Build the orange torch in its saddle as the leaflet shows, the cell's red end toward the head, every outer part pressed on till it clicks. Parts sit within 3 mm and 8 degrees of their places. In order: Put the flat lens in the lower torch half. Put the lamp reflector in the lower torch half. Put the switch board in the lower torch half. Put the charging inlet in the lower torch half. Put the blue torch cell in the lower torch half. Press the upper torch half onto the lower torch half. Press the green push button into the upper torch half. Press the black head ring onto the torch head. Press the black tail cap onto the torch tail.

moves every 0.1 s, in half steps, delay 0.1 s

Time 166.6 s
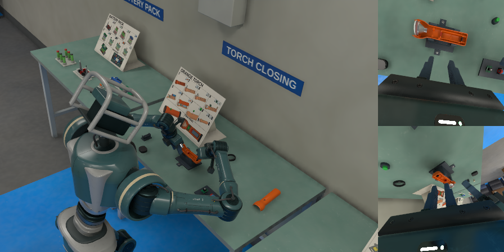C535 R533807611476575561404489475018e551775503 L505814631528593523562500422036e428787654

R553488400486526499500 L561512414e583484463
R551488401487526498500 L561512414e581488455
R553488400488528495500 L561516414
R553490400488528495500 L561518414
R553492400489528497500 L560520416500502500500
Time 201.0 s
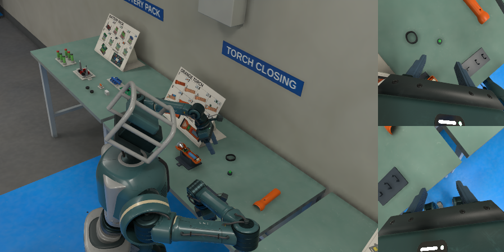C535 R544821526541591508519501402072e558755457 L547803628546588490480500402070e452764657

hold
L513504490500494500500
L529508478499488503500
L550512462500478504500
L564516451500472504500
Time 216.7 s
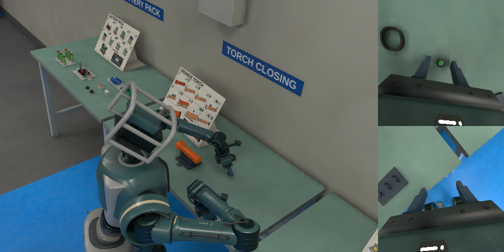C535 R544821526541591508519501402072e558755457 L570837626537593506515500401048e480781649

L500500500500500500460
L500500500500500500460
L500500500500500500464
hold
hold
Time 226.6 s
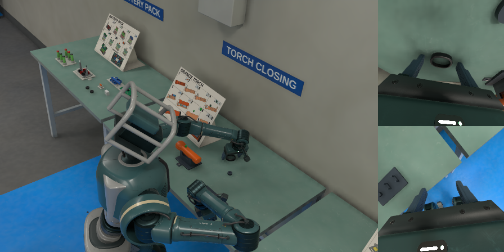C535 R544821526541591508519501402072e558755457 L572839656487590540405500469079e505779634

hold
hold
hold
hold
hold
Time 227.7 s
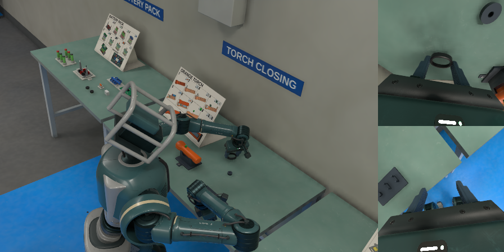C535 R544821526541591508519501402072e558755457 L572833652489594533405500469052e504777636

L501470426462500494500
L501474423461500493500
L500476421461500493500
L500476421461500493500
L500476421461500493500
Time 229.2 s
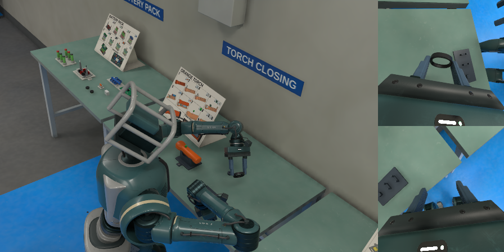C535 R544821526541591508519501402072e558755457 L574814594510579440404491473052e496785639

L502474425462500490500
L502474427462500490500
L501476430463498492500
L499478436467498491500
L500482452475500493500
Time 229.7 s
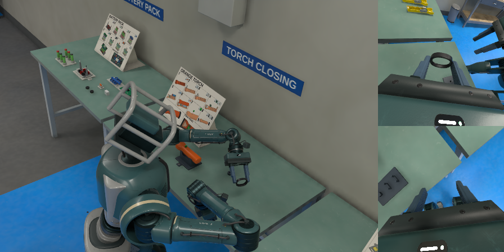C535 R544821526541591508519501402072e558755457 L575807573517551416404491475052e494794636

L500488468484500496500
L501494486
L500498496497500499500
hold
hold
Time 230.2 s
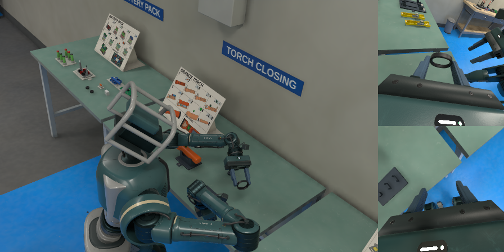C535 R544821526541591508519501402072e558755457 L575804567518542411403492476052e494798633

hold
B499502502
B498506505
L499500503 B498511509
B497515513
B496519516
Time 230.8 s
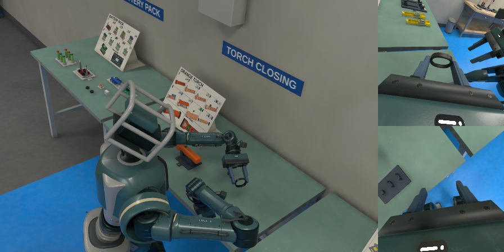C535 R543820530541591509521501402072e557755460 L572805572520542411404492474052e491799636

B494523519
B493527522
B492530526
B492532528
B492534530
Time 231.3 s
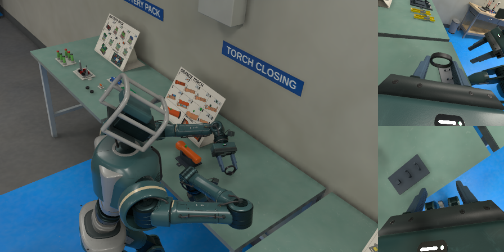C535 R535821549540591512528501404072e555755479 L561805593527542413406491467052e476799650

B491536531
B490538533
B490539533
B490539533
B490539533
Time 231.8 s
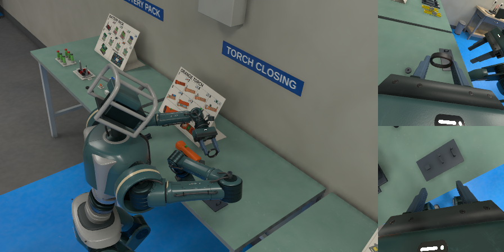C535 R522820576539591517539500408072e550755508 L542805623537542417411492456052e452799668

B490539534
B490537532
B491536530
B492534529
B492531527
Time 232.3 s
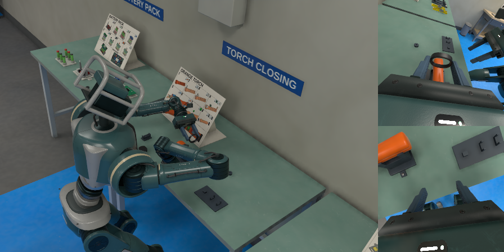C535 R505820601536591521550500413072e540755537 L520805650546542422416492446052e424799685

B493528524
B494525521
B495522519
B496518516
B497514512
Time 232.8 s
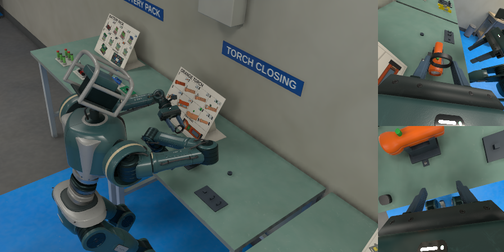C535 R491821617534591524556500417072e532755557 L503805667552542426421491439052e403799694

B498509507
B498504504
hold
hold
hold
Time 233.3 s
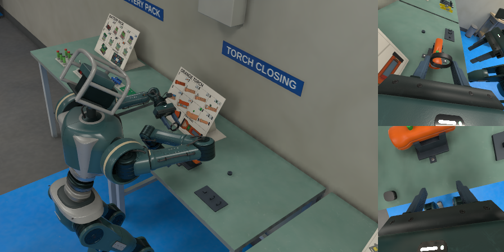C535 R488820620534591525558500419072e529755563 L498805670554542427422491438052e397799697

hold
hold
R490500510
R477502525
R461504544
R450504557
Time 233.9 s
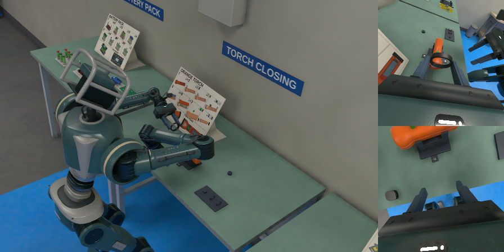C535 R487821622534591525558501419072e528756567 L498805670554542427422491438052e397799697

R441506569
R437508574
R434510578
R436510577
R438512576
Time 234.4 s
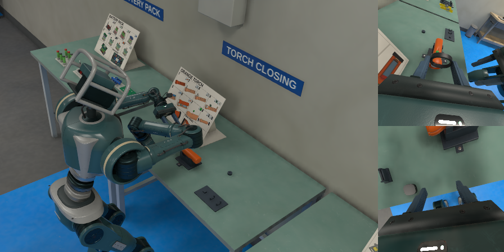C535 R471823640534591524558500419072e515759589 L498805670554542427422491438052e397799697

R440516576
R447522572
R456526563
R473524546
R490522527500498500500
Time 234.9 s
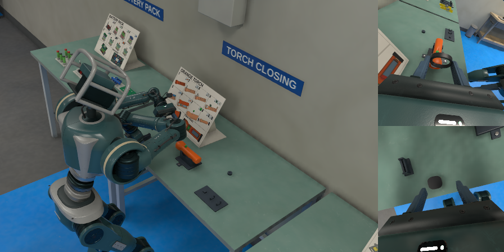C535 R456827659534591524558500418072e499763605 L498805670554542427422491438052e397799697

R500514512
R500506504
R500500500502500499500
hold
hold
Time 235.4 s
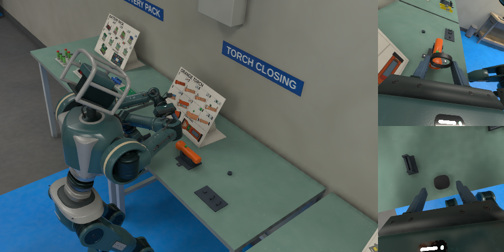C535 R454830663534591524558500419072e496765607 L498805670554542427422491438052e397799697

hold
R506516503
R513530506500502500500
R516534507
R511528507
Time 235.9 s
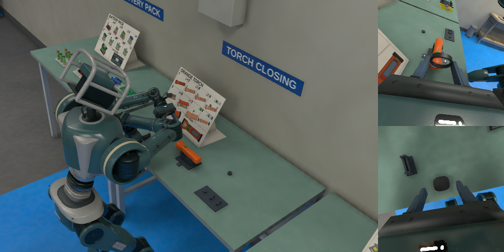C535 R456833663535591525558500418072e496766606 L498805670554542427422491438052e397799697

R510524506
R507522505
hold
R501504502
hold
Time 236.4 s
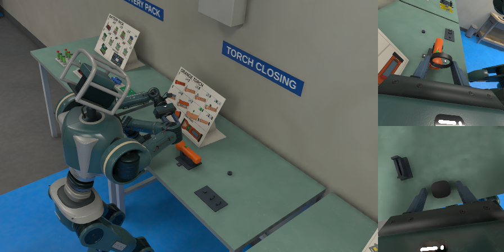C535 R458839664535591524558500418072e496769606 L498805670554542427422491438052e397799697

hold
hold
R500500500500500500460
hold
hold
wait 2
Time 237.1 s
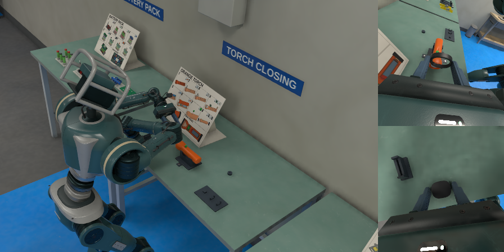C535 R458839665535591524558500418048e496769606 L498805670554542427422491438052e397799697

hold
hold
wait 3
R500482500501502502500 L498514501
R500462500502504503500 L498532501
R503438498508508509500 L499558503
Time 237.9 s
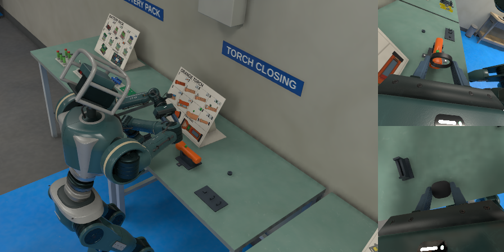C535 R458837665534591525557501418045e496768606 L498806670554542427422491438052e397799697

R509420495513512514500e539472475 L501574502
R520406491517516520500e552468463 L504580495
R530404485518518522500e562470452 L509572488
R539412480519520524500e565480441 L513552483
R546424476518522527500 L515526482
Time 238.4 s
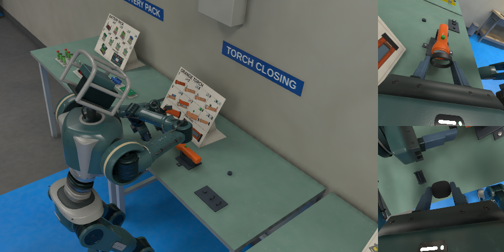C535 R463815662523591533545520413045e507761598 L499825669554542427422491438052e396806693

R549440474516522528500 L509512488
R551448473516522528500
R551456473516520528500
R553462472514520529500
R553468472513520530500
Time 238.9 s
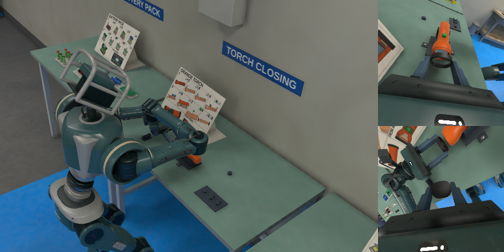C535 R476800655508589544520542411045e522760579 L501827667554542427422491438052e398807691

R553474472511520531500
R555478471512520532500
R556482470512518532500
R556486470509518532500
R555490471507518533500
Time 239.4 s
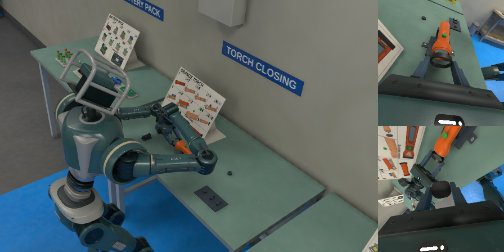C535 R489794648493585553493552415045e530766557 L501827667554542427422491438052e398807691

R555492471507518533500
R555496471506516534500
R555500471506516534500
R556504470504516535500
R556506470504516535500
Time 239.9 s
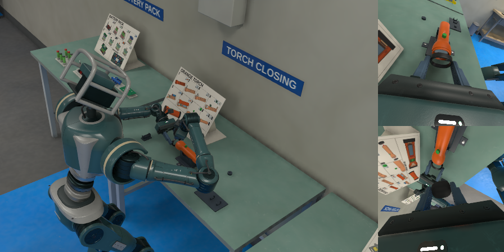C535 R503792640477577560465551421045e531772537 L501827667554542427422491438052e398807691

R556510470502514536500
R555516471500514535500
R555520471500514535500
R555526471500512535500
R555532471498512536500
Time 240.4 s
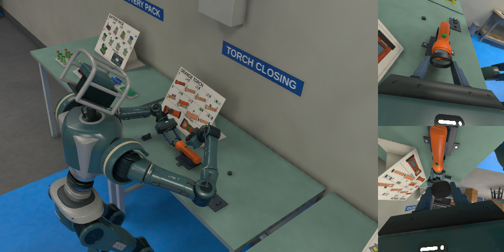C535 R519796631461565566438535429045e528777524 L501827667554542427422491438052e398807691

R554540473498510536500
R550550475498510536500
R547566477496510537500
R543578482495508535500
R529588490494506534500
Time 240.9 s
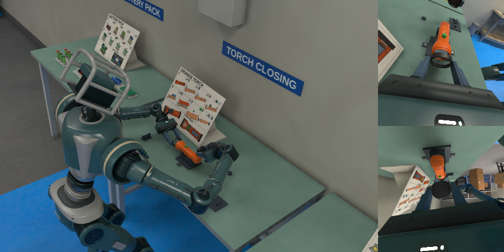C535 R533810624447551568425509435045e525784521 L501827667554542427422491438052e398807691

R516588495496504528500
R504572500496504521500
R499548503496504514500
R499522503
hold
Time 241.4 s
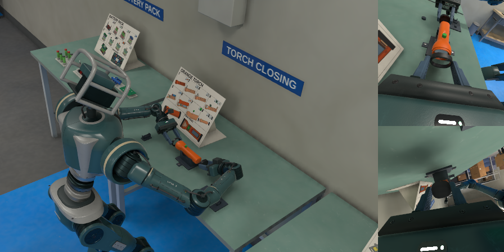C535 R535827624440542569422491438045e523793527 L501827667554542427422491438052e398807691

R500500500
hold
hold
R490500510
R478502522
R475502524499500503500 L508500493501500502500
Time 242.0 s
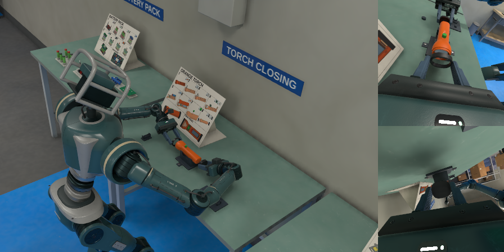C535 R534828625440542569422492438045e523794527 L501827667554542427422491438052e398807691

R480500521499502503500 L514502487502500503500
R485500518e502496503 L516502484502502503500
R486500515 L513502486
R489500513 L511500487
R490502510 L508500491
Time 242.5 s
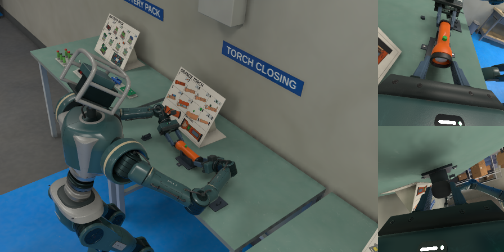C535 R529828630441541569422491438045e523794529 L504827664552544427422490439052e401806690

R492500509 L507500489
R489500513 L510500485
R487500517 L513500483
R485500518 L514500480497500499500
R483500519 L514500480
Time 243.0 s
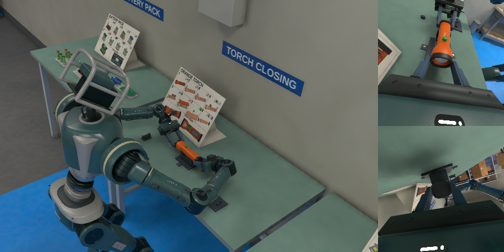C535 R529828631441543569422490439045e523794529 L504827664552545427422490438052e402806690

hold
hold
hold
R489500513 L507500489
R492500507 L504500495
R497500502 L500500500
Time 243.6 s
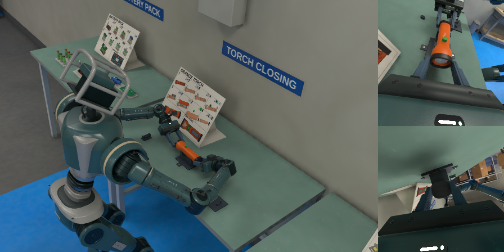C535 R529828631441543569422490439045e523794529 L504827663552545427422490438052e402806690

R499500498 L498500504
R501500497 L498500504
L498500504502500499500
R500500500504498495500 L499500503504500495500
R498500504507498492500 L499500503507500492500
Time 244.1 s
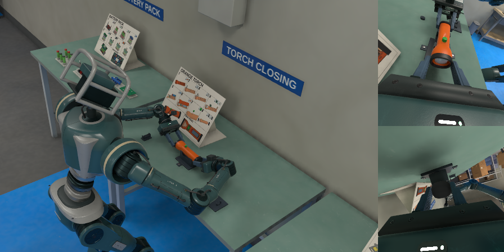C535 R529828631441542569422491439045e523795529 L504827664552544427422490438052e402806690

hold
hold
L502500499
hold
R498500501500498500513 L502500499500500500513
hold
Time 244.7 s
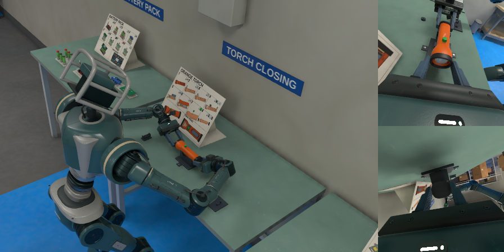C535 R529828631442542570421495438045e523795528 L504827664554544428422495438052e401807690

R500500500
hold
hold
hold
R509498488 L488498512
R519492473 L477492525
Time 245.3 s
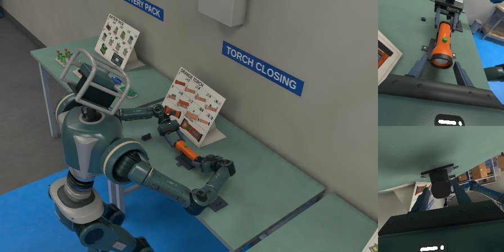C535 R529828631442542570422495438058e523795529 L504827664554544428422495438065e401807690

R525474455 L462474534
R525456444 L452456537
R522444439 L448444537
R520442442 L450444534
R516454456 L460454526
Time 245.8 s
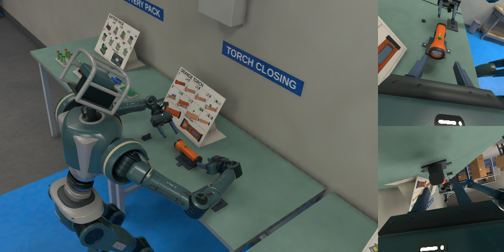C535 R535818618442542570422496438058e523790520 L493817673554544428422495438065e392803695

R511470471 L473470518
R505488485 L489486509
R502496496
hold
L500500500
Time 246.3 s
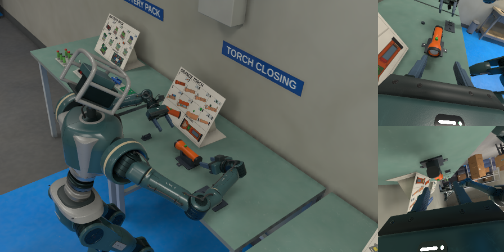C535 R537813613442542570422495438058e523786515 L488812676554544428422495438065e387800697

hold
hold
hold
hold
hold
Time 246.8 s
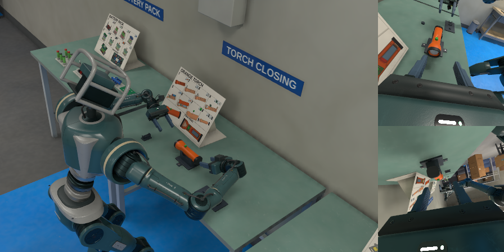C535 R537813613442542570422495438058e523786515 L488812676554544428422495438065e387800697

hold
hold
hold
hold
hold
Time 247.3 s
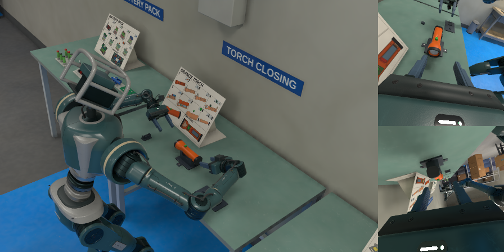C535 R537813613442542570422495438058e523786515 L488812676554544428422495438065e387800697

done
